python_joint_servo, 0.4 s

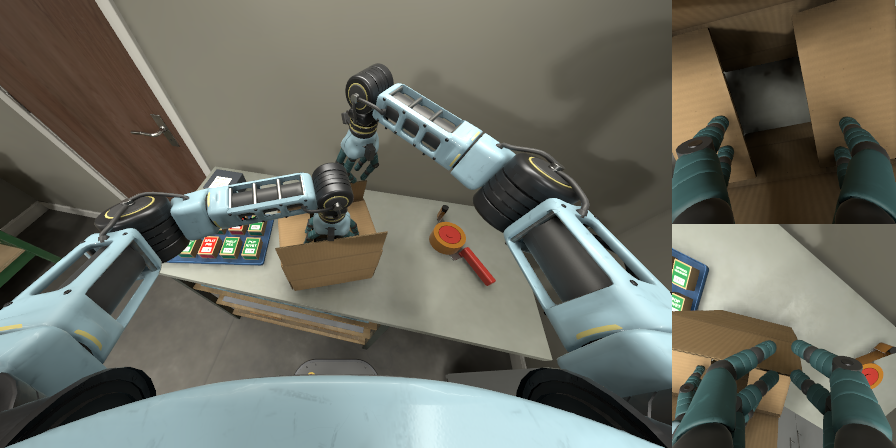R joints 80 12 -71 63 -109 95 -67, 585 -51 297, 9 4 -100, 42 -91 0, 15, tips 18 -15 131, 19 16 132, -19 15 131, -19 -13 130. L joints 68 19 -83 99 -119 93 -14, 438 13 202, 13 2 -99, -4 -100 -3, 112, tips 19 66 131, 19 -66 131, -19 -66 131, -19 66 131. Torso joints 886. Base. Head 0 55. Camera 125 1 715, 57 0 -82, 0 -100 0
right.servo_j([1.391, 0.203, -1.243, 1.091, -1.902, 1.650, -1.173])
right.gripper.move(0.015)
right.move_thumb(0.018, -0.015, 0.131)
right.move_index(0.019, 0.016, 0.132)
right.move_middle(-0.019, 0.015, 0.131)
right.move_ring(-0.019, -0.013, 0.130)
left.servo_j([1.184, 0.335, -1.447, 1.735, -2.071, 1.616, -0.246])
left.gripper.move(0.112)
left.move_thumb(0.019, 0.066, 0.131)
left.move_index(0.019, -0.066, 0.131)
left.move_middle(-0.019, -0.066, 0.131)
left.move_ring(-0.019, 0.066, 0.131)
torso.move(0.886)
base.move(0.000, 0.000, 0.000)
head.move(0.001, 0.960)

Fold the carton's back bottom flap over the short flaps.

right.servo_j([1.287, 0.309, -1.234, 1.328, -1.928, 1.691, -1.062])
right.move_thumb(0.019, -0.015, 0.131)
right.move_index(0.019, 0.015, 0.131)
right.move_middle(-0.019, 0.016, 0.131)
right.move_ring(-0.019, -0.017, 0.132)
left.servo_j([1.180, 0.334, -1.449, 1.725, -2.075, 1.605, -0.253])
left.move_thumb(0.019, 0.065, 0.131)
left.move_index(0.019, -0.066, 0.132)
left.move_middle(-0.019, -0.064, 0.132)
left.move_ring(-0.019, 0.067, 0.131)
torso.move(0.887)
